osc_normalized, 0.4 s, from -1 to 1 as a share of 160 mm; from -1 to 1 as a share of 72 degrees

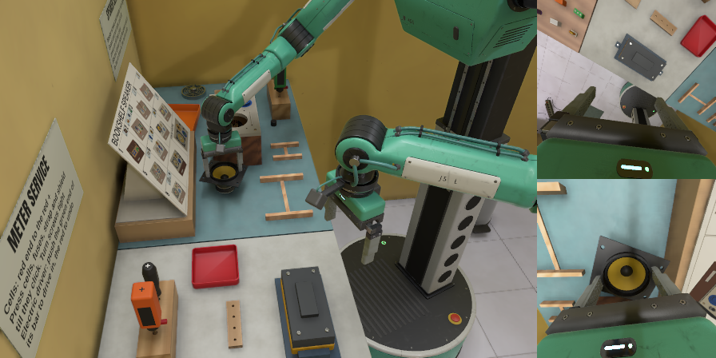R 578 -283 84, 0 0 -100, 98 -20 0, 89. L 550 291 333, 0 0 -100, 0 -100 0, 110. Base. Camera 938 737 963, -34 -68 -65, -89 46 -1

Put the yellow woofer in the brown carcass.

[-0.010, -0.018, 0.497, -0.001, 0.001, 0.088, -0.43, -0.002, 0.000, 0.001, 0.000, 0.000, 0.000, -1.00, 0.000, 0.000, 0.000]
